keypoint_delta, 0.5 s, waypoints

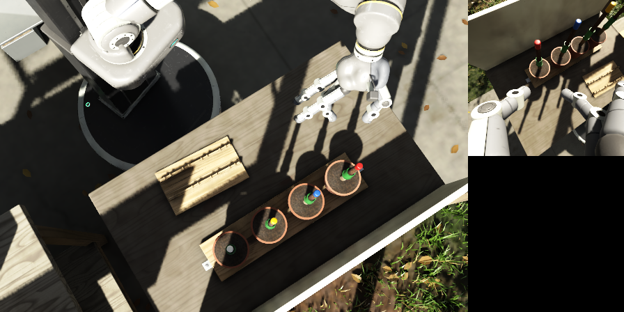R 268 1136 322, -4 86 -51, -100 -3 3, 60, tips 0 -42 176, 30 125 157, 0 40 178, -30 125 157. Base. Camera 1443, -1 98 19, 100 1 0

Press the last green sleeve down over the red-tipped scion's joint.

done
